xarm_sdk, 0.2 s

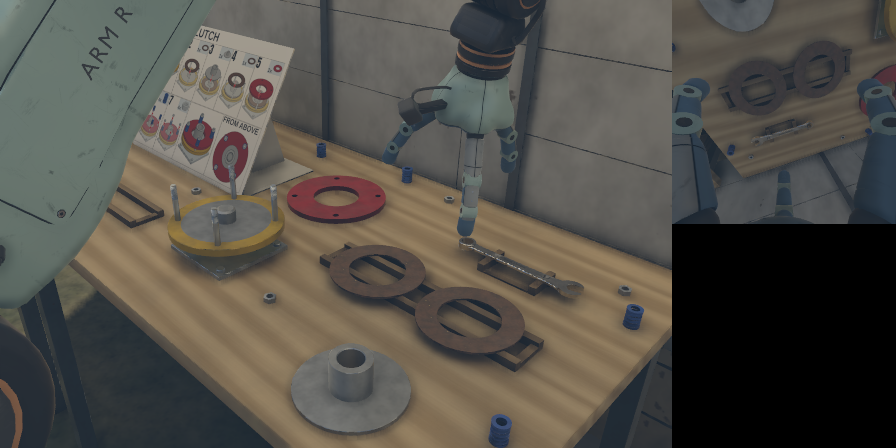R 561 -137 218, 13 15 -98, 90 39 18, 142, tips 0 -89 143, 76 44 143, -76 44 143. Base. Camera -141 -288 544, 80 35 -48, 40 -92 0
arm.set_servo_cartesian([561.5, -136.8, 217.7, 169.7, -5.0, 114.3])
arm.set_gripper_position(850)
arm.move_thumb(0.0, -89.0, 142.8)
arm.move_index(76.2, 44.1, 142.9)
arm.move_middle(-76.3, 44.1, 142.8)
base.move(0.0, 0.0, 0.0)

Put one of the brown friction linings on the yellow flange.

arm.set_servo_cartesian([565.2, -148.6, 177.1, 172.8, -2.2, 119.1])
arm.move_thumb(0.0, -88.4, 142.8)
arm.move_index(77.0, 44.7, 143.2)
arm.move_middle(-77.0, 44.7, 143.2)
